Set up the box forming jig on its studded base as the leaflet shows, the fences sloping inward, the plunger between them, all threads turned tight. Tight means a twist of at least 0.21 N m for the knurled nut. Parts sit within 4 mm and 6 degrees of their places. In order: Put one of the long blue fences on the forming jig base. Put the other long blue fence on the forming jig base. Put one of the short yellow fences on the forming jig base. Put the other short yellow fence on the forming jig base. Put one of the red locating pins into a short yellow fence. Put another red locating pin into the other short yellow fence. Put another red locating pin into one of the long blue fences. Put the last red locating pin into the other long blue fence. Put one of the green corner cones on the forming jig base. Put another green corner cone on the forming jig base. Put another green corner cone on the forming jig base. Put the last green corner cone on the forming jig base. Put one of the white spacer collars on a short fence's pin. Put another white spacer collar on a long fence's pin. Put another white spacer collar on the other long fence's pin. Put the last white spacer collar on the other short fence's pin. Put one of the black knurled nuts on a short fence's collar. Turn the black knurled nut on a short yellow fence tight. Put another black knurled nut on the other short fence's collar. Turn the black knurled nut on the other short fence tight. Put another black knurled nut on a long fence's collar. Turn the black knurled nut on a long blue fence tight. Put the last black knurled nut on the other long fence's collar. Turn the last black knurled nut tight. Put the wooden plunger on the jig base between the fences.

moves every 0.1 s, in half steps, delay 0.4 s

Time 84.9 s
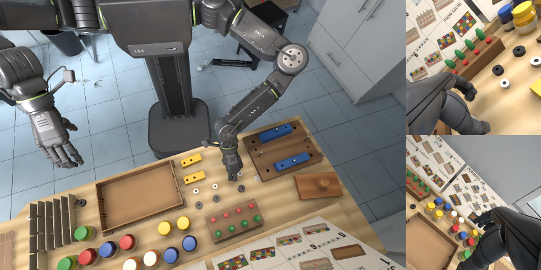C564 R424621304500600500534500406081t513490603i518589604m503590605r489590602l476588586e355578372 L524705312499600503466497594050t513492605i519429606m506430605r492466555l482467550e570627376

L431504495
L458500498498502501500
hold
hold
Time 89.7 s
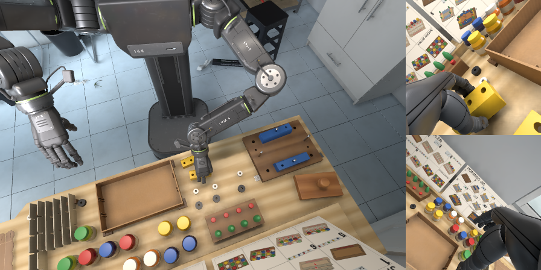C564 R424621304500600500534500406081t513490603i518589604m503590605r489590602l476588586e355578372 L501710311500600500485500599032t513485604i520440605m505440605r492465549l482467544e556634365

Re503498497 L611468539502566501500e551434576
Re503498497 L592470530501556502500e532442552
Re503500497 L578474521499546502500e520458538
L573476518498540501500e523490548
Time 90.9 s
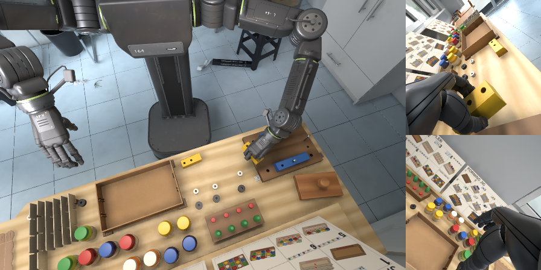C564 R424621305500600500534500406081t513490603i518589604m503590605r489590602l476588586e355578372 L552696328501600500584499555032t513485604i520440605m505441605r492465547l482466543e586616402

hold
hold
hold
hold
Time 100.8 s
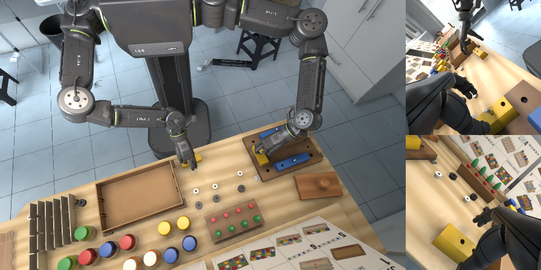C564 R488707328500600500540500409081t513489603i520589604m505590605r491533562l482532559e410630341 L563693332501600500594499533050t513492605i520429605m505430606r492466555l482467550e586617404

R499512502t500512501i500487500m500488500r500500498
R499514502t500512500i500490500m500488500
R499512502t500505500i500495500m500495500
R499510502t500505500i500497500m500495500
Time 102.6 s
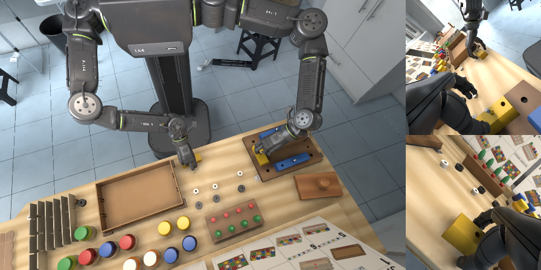C564 R489718328500600500540500409050t513508605i520571605m505570605r492534556l482533550e411640344 L563693332501600500594499533050t513492605i520429605m505430606r492466555l482467550e586617404

Rt500504500i500495500m500495500
Rt499500500i500499500m500499500
Rt500508499i500497500m500497499r500500499l500500499
Rt501516497i499493499m500493498r500500497l500500498
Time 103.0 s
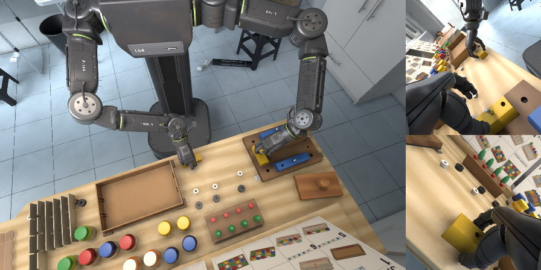C564 R489718328500600500540500409038t513514605i520565605m505564605r492534556l482533550e411640344 L563693331501600500594499533050t513492605i520429605m505430606r492466555l482467550e586617404

Rt502521495i499491498m500491497l501500498
Rt502519495l501500498
R498496501t502520495i499489498m500489497r500500498l501500498
R498488501r500500498
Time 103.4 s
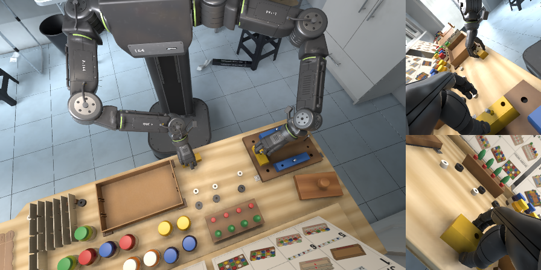C564 R489718328500600500540500409034t513515605i520562606m505562606r492534555l482533550e411640344 L563693332501600500594499533050t513492605i520429605m505430606r492466555l482467550e586617404

R499474502r500500498l500500498
R499456502
R499434502r500500498l500500498
R498416501e492448484
R498404501e492438484
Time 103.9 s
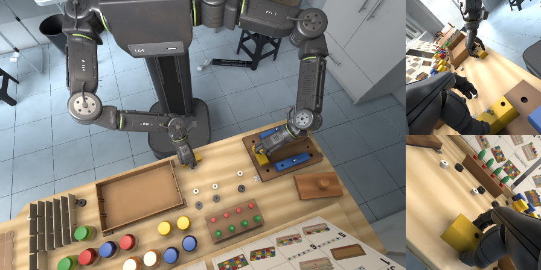C564 R489717328500600500540500409032t513517604i520562606m506561605r492533552l483533547e411640344 L563693331501600500594499533050t513492605i520429605m505430606r492466555l482467550e586617404

R499406502r500501498l500501499
R499416502
R499442502
R499468502
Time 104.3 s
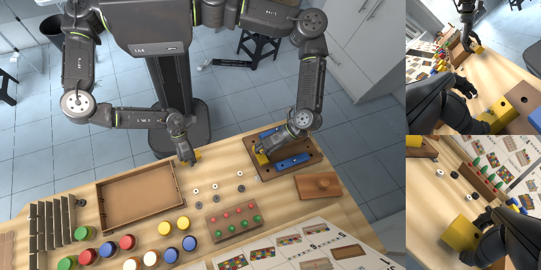C564 R489707328500600500540500409032t513517605i520561606m506561605r492533550l482533545e409634342 L563693331501600500594499533050t513492605i520429605m505430606r492466555l482467550e586617404

hold
Rr499501499l500501499
hold
hold
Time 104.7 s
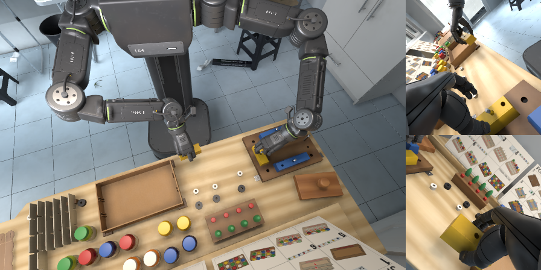C564 R489693328500600500541500409032t513517605i520561606m506561605r492534548l482534544e407625340 L563693332501600500594499533050t513492605i520429605m505430606r492466555l482467550e586617404

B500501503
B502504511
L499498502 B504508522
B506512533
B507516544
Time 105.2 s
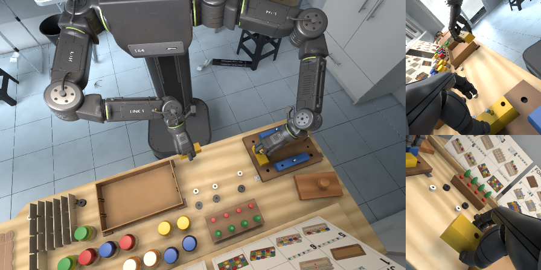C564 R489691328500600500540500409032t513517605i520561606m506561605r491535547l482535543e407624340 L563693331501600500594499533050t513492605i520429605m505430606r492466555l482467550e586617404

B508520553
R499498502 B510523561
B511526568
B511527573
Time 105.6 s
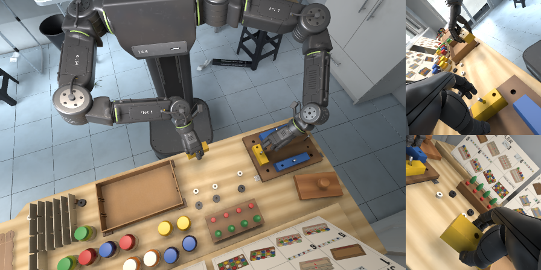C564 R498691329500600500546500411032t513517605i520561606m506561605r491535547l482535543e416624336 L572692337501600500592499539050t513492605i520429605m505430606r492466555l482467550e591617410

B511528576
B511529578
B512529577
B512528575
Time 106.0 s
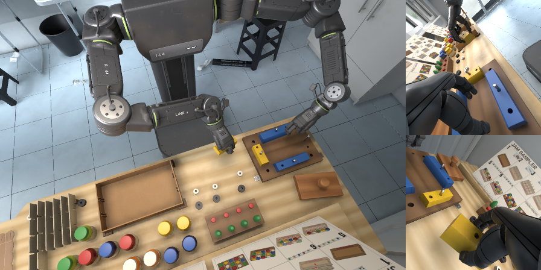C564 R528691335500600500561500421032t513517605i520561606m506561605r491535547l482535543e446624327 L599692356501600500583499555050t513492605i520429605m505430606r492466555l482467550e604617432

B511527571
B510524565
B509521557
B507518549
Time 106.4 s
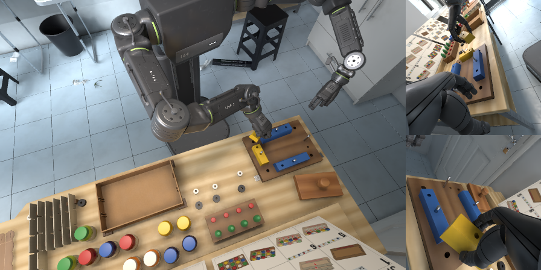C564 R563691351500600500578500438032t513517605i520561606m506561605r491535547l482535543e485624324 L627693388501600500568500573050t513492605i520429605m505430606r492466555l482467550e615617463

B506515539
B505510528
B503506517
hold
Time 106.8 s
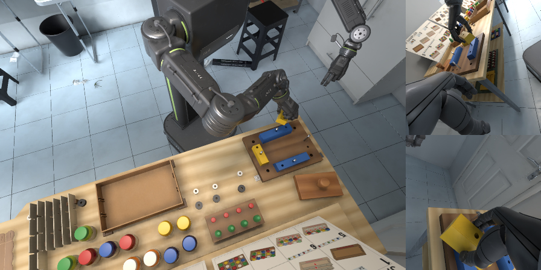C564 R590691371500600500589500454032t513517605i520561606m506561605r491535547l482535543e518624328 L645693420501600500552500585050t513492605i520429605m505430606r492466555l482467550e618617491

hold
R503498479500488500500 B500500500
R514498457500476500500
R526500431500460500500
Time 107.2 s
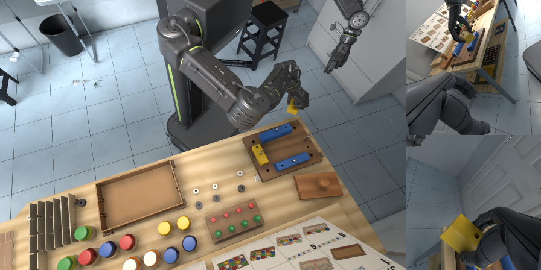C564 R601691381500600500593500463032t513517605i520561606m506561605r491535547l482535543e533624332 L651693435501600500544500590050t513492605i520429605m505430606r492466555l482467550e617617503

R531500413500450500500e464470466
R531502405500442500500e467460469
R531502405501438498500e478460481
R529502414501438498500 Le503500495
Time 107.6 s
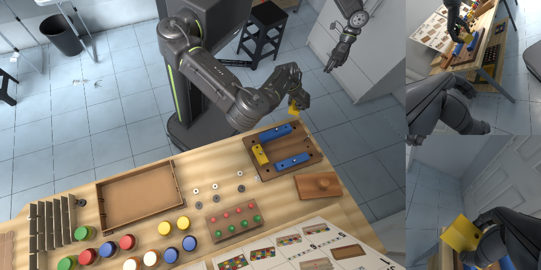C564 R601692378500600500595501469032t513517605i520561606m506561605r491535547l482535543e532623331 L651692436501600500544499590050t513492605i520429605m505430606r492466555l482467550e617617504

R527504423501444496500
R525510436501458496500
R520514449499472496500
R510514468499484498500
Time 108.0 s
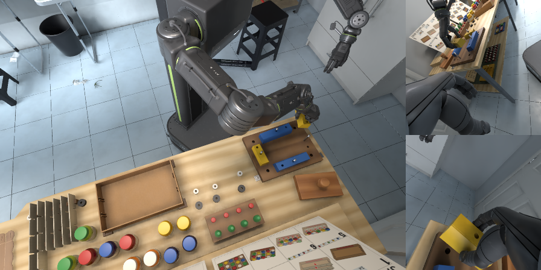C564 R607693363498600500600502502032t513517605i520561606m506561605r491535547l482535543e526618325 L651693436501600500544499590050t513492605i520429605m505430606r492466555l482467550e617617504

hold
hold
hold
R496498501
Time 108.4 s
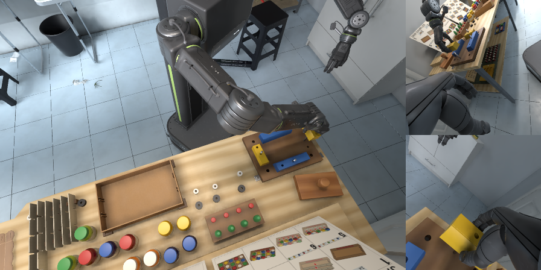C564 R612695351500600501595500530032t513517605i520561606m506561605r491535547l482535543e526617325 L651693436501600500544499590050t513492605i520429605m505430606r492466555l482467550e617617504

hold
hold
R498500499
R499502498502498499500
R499506498
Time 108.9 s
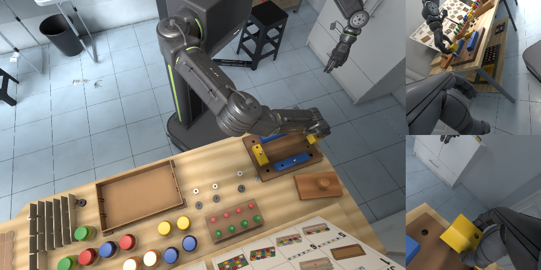C564 R613696349500600500594500534032t513517605i520561606m506561605r491535547l482535543e526620325 L651693436501600500544499590050t513492605i520429605m505430606r492466555l482467550e617617504

R498508499502498499500
R498510499
R498512501
R496512501
R496510501
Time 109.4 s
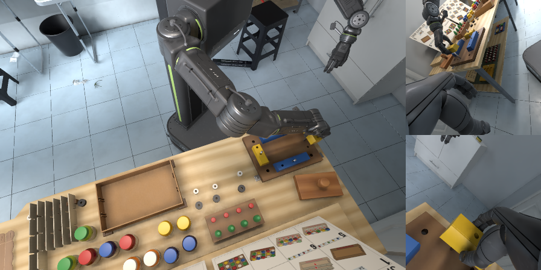C564 R613697349500600501594500534032t513517605i520561606m506561605r491535547l482535543e525621325 L651693436501600500544499590050t513492605i520429605m505430606r492466555l482467550e617617504

R498510501
R498512501
R498512501
R496512501t503520495m499489497r500501500
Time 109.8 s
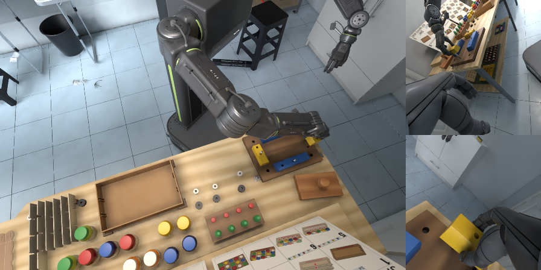C564 R613699348500600501594500535032t513517605i520561606m506561605r491535547l482535543e526623326 L651693436501600500544499590050t513492605i520429605m505430606r492466555l482467550e617617504

R496510501
R496510501
R498510501
R498512501
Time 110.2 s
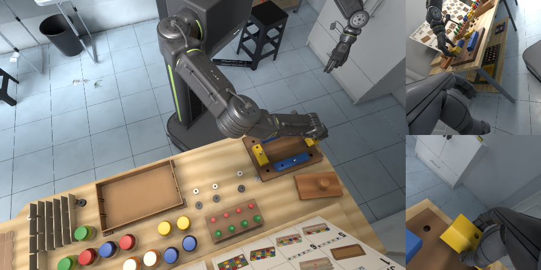C564 R613701348500600501594500535032t513517605i520561606m506561605r491535547l482535543e526625326 L651693436501600500544499590050t513492605i520429605m505430606r492466555l482467550e617617504

R498512499
R496512499t500521495m499490497
R496510501e505506505
R496512501e508506506
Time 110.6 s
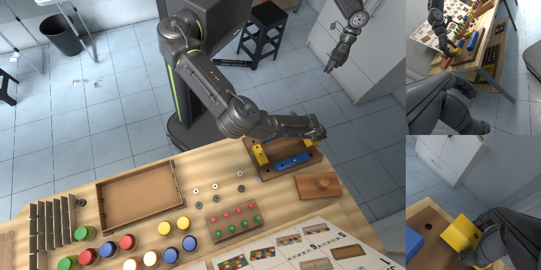C564 R613704349500600501594500535032t515516605i520561606m505561606r491536547l482535543e526627327 L651693436501600500544499590050t513492605i520429605m505430606r492466555l482467550e617617504

R498512501
R498512501
R498510501
R496510501
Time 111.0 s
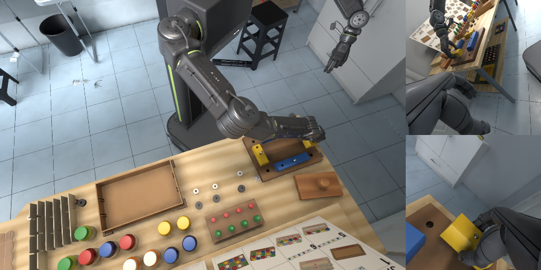C564 R613706348500600501594500535032t514516605i520561606m504561606r491536547l482535543e526628327 L651693436501600500544499590050t513492605i520429605m505430606r492466555l482467550e617617504

R496512501
R496512501t500521495
R498510499
R498508499
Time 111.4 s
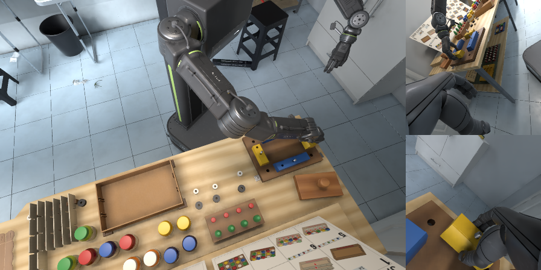C564 R613709348500600501594500535032t514516605i520561606m504561606r491536547l482535543e527630328 L651693436501600500544499590050t513492605i520429605m505430606r492466555l482467550e617617504

R498508501
R496506501
R496504501
R498502501
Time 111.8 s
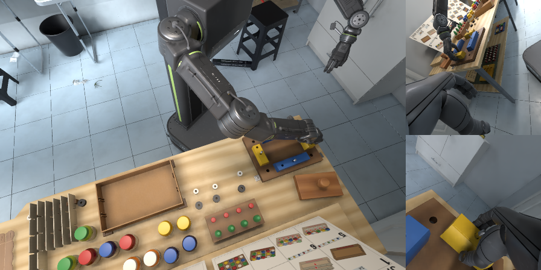C564 R613711348500600501594500535032t513516605i520561606m504561606r491536547l482535543e527632329 L651693436501600500544499590050t513492605i520429605m505430606r492466555l482467550e617617504

R498502501
hold
hold
R498498501t500520495
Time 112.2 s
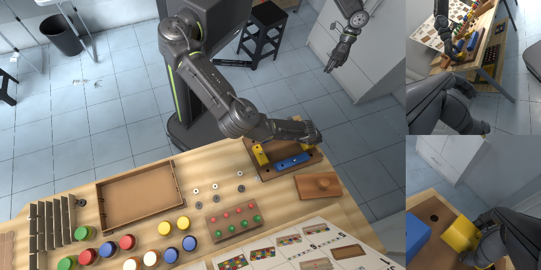C564 R613712349500600501594500535032t513516605i520561606m504561606r491536547l482535543e527633329 L651693436501600500544499590050t513492605i520429605m505430606r492466555l482467550e617617504

hold
hold
hold
hold
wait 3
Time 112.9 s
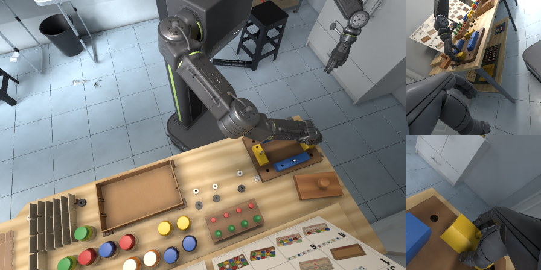C564 R613712349500600501594500535032t513516605i520561606m504561606r491536547l482535543e527633330 L651693436501600500544499590050t513492605i520429605m505430606r492466555l482467550e617617504

Rt500515497i500493498m500493498
Rt500504500i500498500m500498500
Rt500499500i500501500m500501500
Rt500499500i500501500m500501500
Rt500499500i500502500m500502500
Rt500498500i500503500m500502500
Rt500494500i500506500m500506500r500500501l500500501
Rt500493500i500507500m500508500l500499503
Rt500496499m501506499r500498505
Rr500499503l501499504
R496494501l500500503
R496480501r500500502
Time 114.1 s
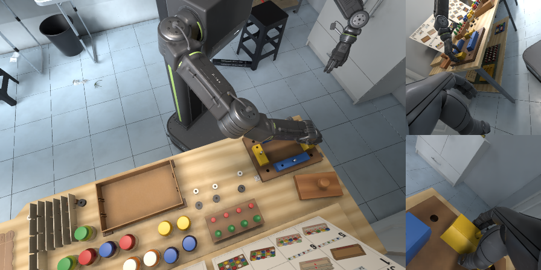C564 R613713348500600501594500535044t513511605i520567606m504566606r491536548l482535543e527633330 L651693436501600500544499590050t513492605i520429605m505430606r492466555l482467550e617617504

R496460499l500500501
R490432494500498500500l500500501
R482416486500496500500r500500502
R457422464500496500500l501500501e454450458
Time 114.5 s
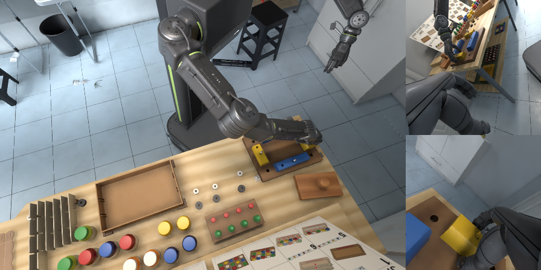C564 R613712349500600501594500535050t513508604i520571606m505571605r491534551l482534548e527633330 L651693436501600500544499590050t513492605i520429605m505430606r492466555l482467550e617617504

R435442442500496500500r500500502e434460453
R416468423500496500500
R406486415500496500500l500499501
R403498412501494502500
